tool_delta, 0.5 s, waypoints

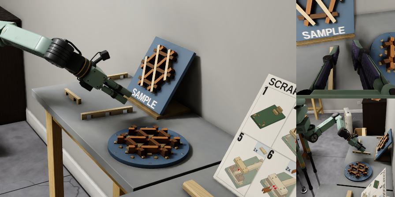R -61 517 1304, 75 60 29, 36 0 -93, 30. Base. Camera 609, 2 38 93, 100 -4 0

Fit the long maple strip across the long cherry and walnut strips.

R495454506507500494500
